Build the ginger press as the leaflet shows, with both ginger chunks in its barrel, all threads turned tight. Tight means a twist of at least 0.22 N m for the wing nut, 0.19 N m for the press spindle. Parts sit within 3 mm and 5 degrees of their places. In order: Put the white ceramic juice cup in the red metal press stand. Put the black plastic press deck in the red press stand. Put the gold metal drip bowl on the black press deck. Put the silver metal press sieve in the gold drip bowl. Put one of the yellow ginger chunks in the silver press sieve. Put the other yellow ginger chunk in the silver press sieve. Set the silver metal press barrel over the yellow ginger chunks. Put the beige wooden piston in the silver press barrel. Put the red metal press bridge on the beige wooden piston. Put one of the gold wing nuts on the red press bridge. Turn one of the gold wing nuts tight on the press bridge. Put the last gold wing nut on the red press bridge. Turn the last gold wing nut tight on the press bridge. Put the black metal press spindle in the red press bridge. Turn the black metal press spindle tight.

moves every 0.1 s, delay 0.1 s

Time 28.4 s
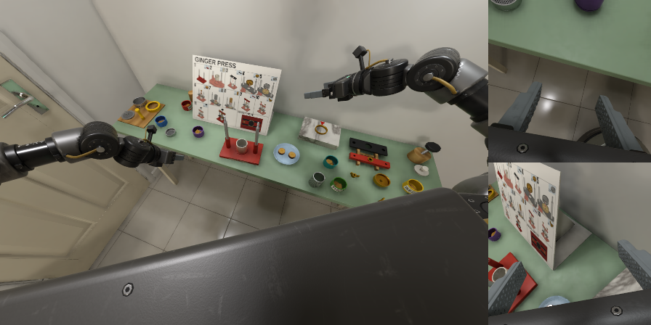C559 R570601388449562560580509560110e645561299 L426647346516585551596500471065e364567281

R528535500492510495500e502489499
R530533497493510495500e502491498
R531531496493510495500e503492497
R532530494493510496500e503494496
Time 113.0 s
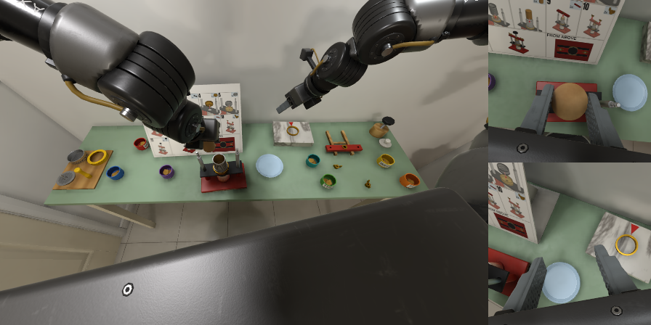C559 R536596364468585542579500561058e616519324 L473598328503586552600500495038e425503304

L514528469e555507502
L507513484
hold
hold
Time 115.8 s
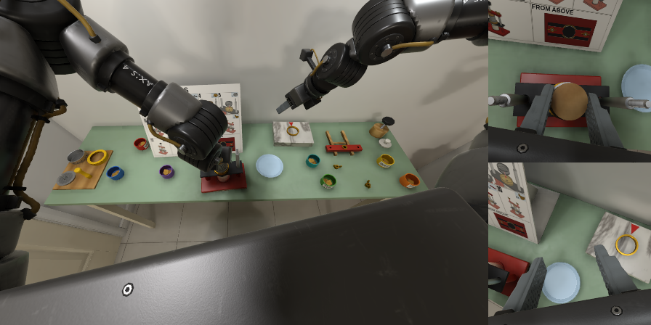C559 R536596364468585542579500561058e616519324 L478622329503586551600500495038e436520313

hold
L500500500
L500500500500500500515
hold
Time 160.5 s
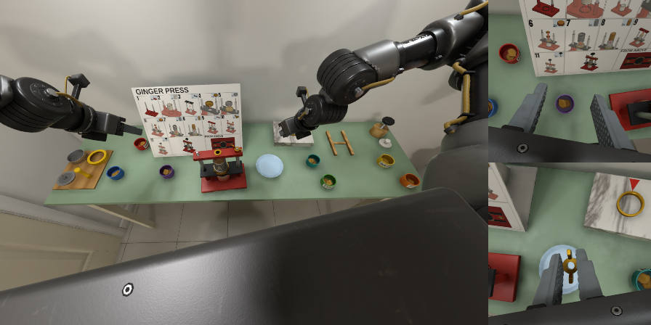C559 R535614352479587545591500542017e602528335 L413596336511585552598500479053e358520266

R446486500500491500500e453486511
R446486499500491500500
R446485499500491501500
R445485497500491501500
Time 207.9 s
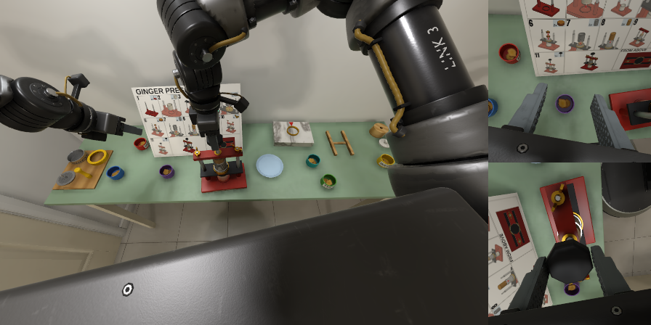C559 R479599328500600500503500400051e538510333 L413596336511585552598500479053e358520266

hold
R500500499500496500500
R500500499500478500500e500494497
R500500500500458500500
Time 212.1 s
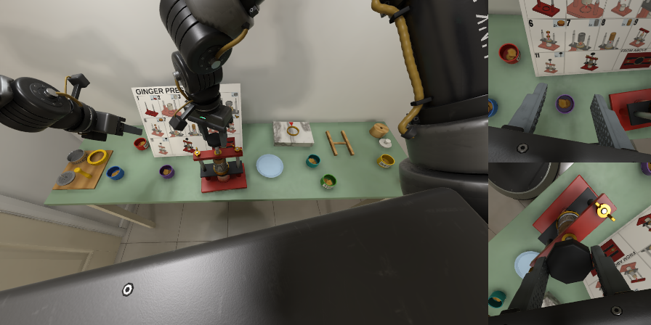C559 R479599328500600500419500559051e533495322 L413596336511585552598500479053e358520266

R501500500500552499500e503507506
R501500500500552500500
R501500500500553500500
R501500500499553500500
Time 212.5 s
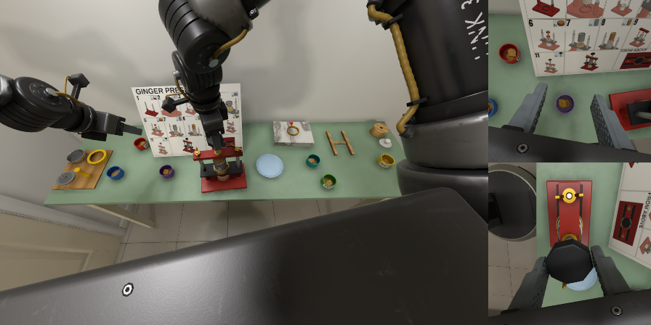C559 R479599328500600500475500597051e534497325 L413596336511585552598500479053e358520266

R501500500500553500500
R501500500500553500500e502507506
R501500500500553500500
R501500500500553500500
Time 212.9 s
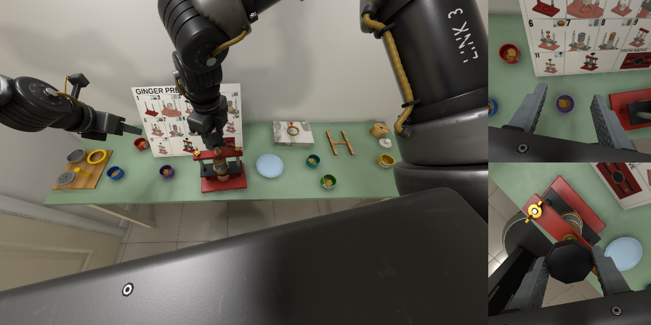C559 R479599328500600500551500586051e536502328 L413596336511585552598500479053e358520266

R501500500499552500500
R501500500500553500500
R501500500500553500500e502507504
R501500500500553500500
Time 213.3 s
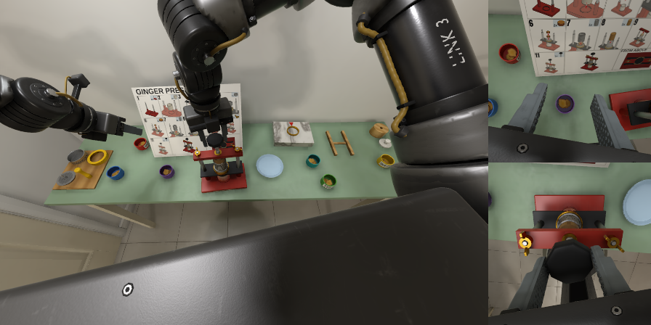C559 R479599328500600500597500525051e537506331 L413596336511585552598500479053e358520266

R501500500500552500500
R501500500500552500500
R502500500500552500500e502505503
R502500500500553500500e500497499
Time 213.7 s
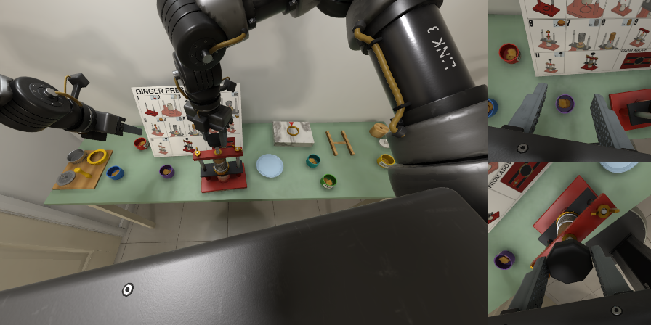C559 R479599328500600500586500450051e537510333 L413596336511585552598500479053e358520266

R502500500500553500500
R502500500500553500500e500504502
R502500500500549500510e498496497
R502500500500531500500
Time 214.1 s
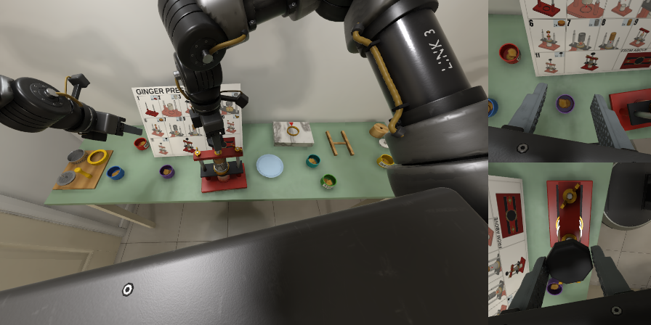C559 R479599328500600500525500403051e538511334 L413596336511585552598500479053e358520266

R502500500500511500500
hold
R500500500500496500500
R500500500500478500500
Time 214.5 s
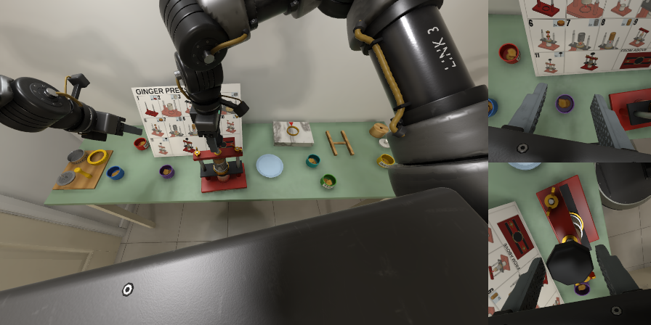C559 R479599328499600500497500400061e538510333 L413596336511585552598500479053e358520266

R499500499500458500500e497490494
R500500499501448500500
R500499499501448500500
R501499500500448500500
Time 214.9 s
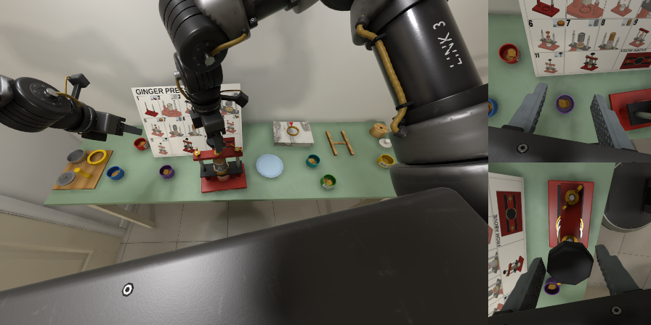C559 R479600328500600500547500412061e537507331 L413596336511585552598500479053e358520266

R500500500500447500500e497490493
R500500500500447500500
R500500500500448500500
R500500500500448500500e497490493
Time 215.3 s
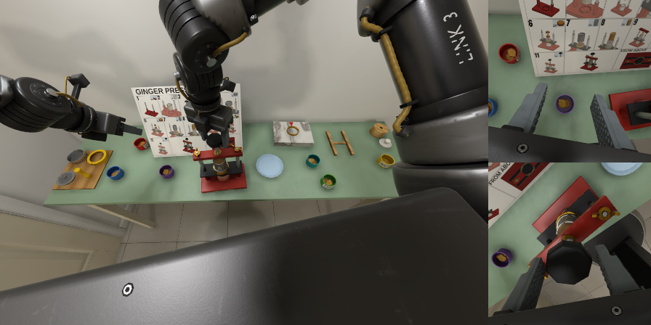C559 R479599328500600500596500471061e536503329 L413596336511585552598500479053e357520266

R500500500500447500500
R500499500500447500500
R500499500500447500500
R501500500500447500500e497490491
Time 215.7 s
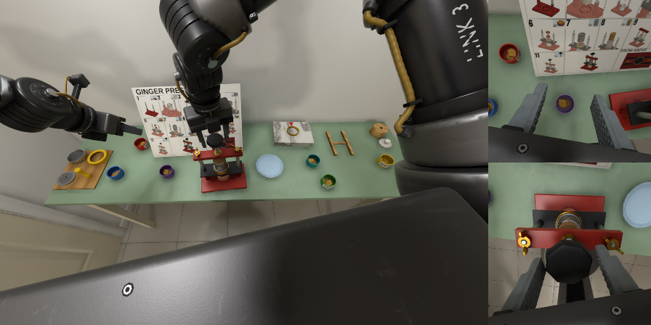C559 R479599328500600500583500555061e534498325 L413596336511585552598500479053e358520266

R500500500500448501500
R500500500500448500500
R501499500500447500500
R500500500500447500500e495490490
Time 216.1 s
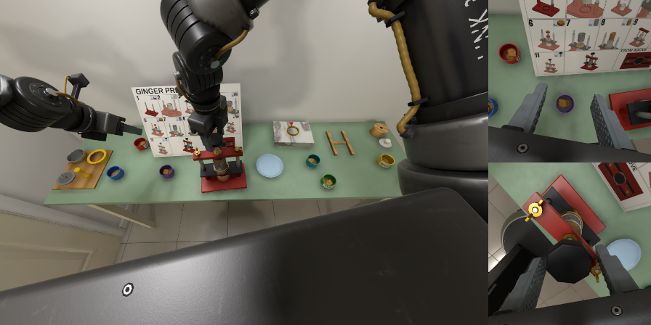C559 R479599328500600500530500596061e533495322 L413596336511585552598500479053e358520266

R500500500500447500500
R500500499500448500500
R501499499500448500500e500498499
R501500500500448500500
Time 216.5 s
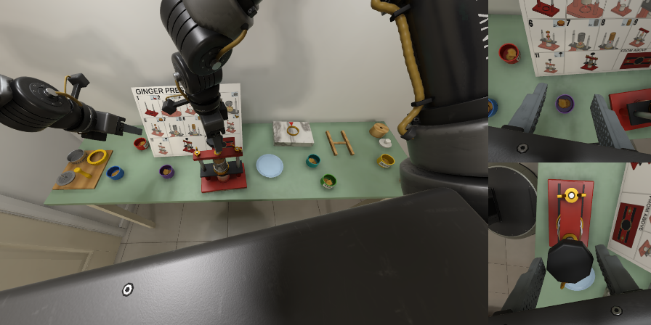C559 R479599328500600500453500588061e530491318 L413596336511585552598500479053e358520266

R500500501499447500500e501502502
R500500500499447500500
R500500499500451500500
R500500500501469500500
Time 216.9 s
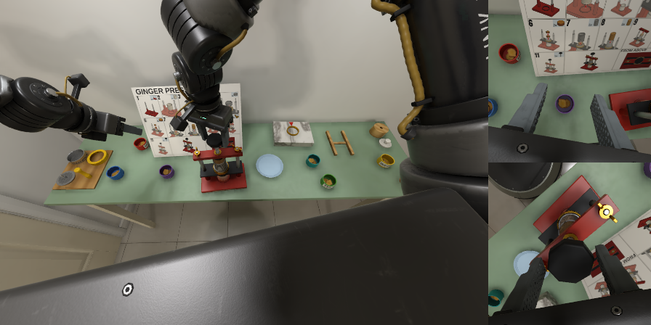C559 R479599328500600500404500529061e530492318 L413596336511585552598500479053e357520266

R500500500500489500500
hold
R501500500500501500486
hold
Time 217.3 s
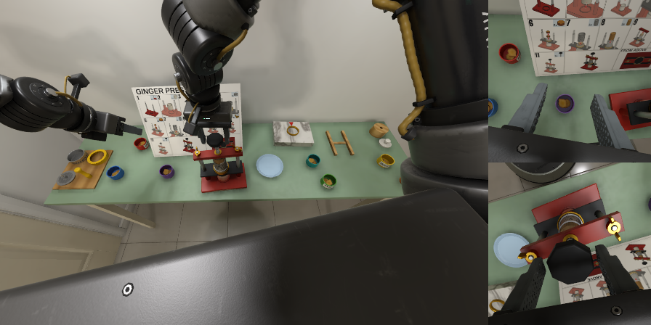C559 R479599328500600500400500501061e530491317 L413596336511585552598500479053e358520266

R500499500
hold
hold
hold
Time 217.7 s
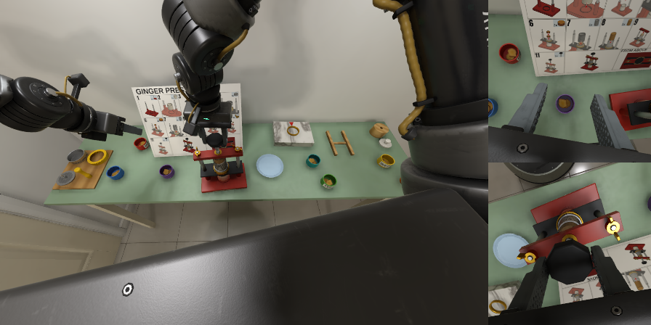C559 R479599328500600500400500502050e530491317 L413596336511585552598500479053e358520266

hold
R501499500500522500500
R501499500500544500500
R502500500500552500500
R502500500500552500500
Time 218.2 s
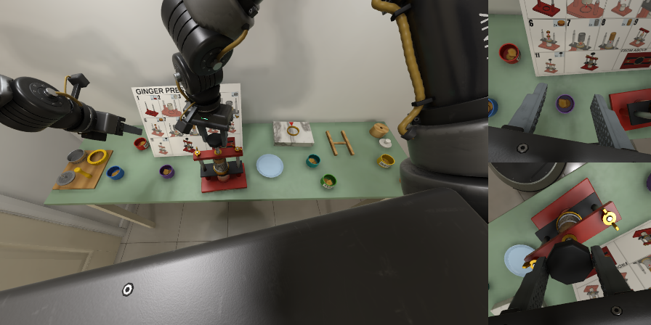C559 R479599328500600500406500533050e531492319 L413596336511585552598500479053e358520266

R502500500500553500500
R502500500500553500500e504507508
R502500500500553500500
R502500500500553500500
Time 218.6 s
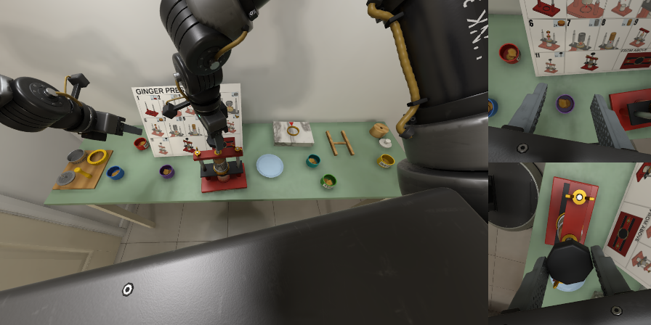C559 R479600328500600500456500590050e533496323 L413596336511585552598500479053e358520266

R502500500500553500500
R502500500500553500500
R502500500500553500500e503508506
R502500500500553500500
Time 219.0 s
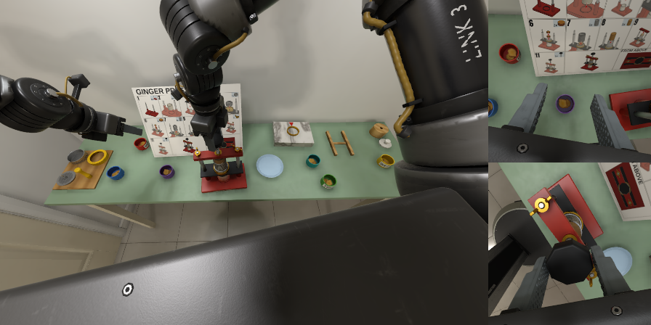C559 R479600328500600500533500595050e535500327 L413596336511585552598500479053e358520266

R502500500500553500500
R502500500500552500500
R502500500500552500500e502508505
R501500500499553500500
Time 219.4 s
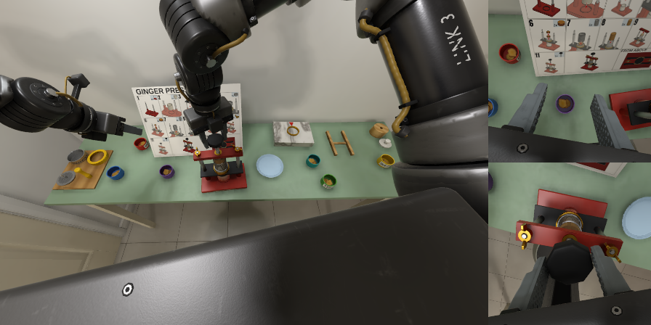C559 R479600328500600500590500544050e536504330 L413596336511585552598500479053e358520266

R501500500500553500500
R501500500500553500500
R501500500500553500500e503507505
R501500500500553500500
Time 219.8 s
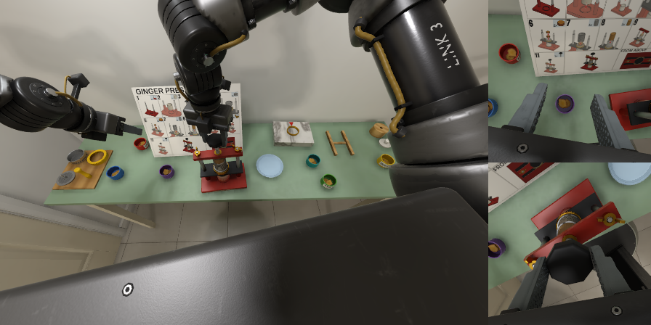C559 R479600328500600500595500467050e537508332 L413596336511585552598500479053e358520266

R501500500500552500500
R501500500500552500500e501502501
R501500500500553500500e501496498
R501500500500549500510
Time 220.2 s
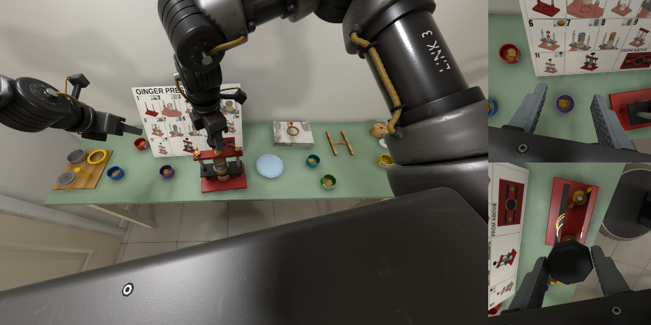C559 R479600328500600500544500410050e537511333 L413596336511585552598500479053e358520266

R501500500500531500500
R501499500500512500500
hold
R500500499500496500500
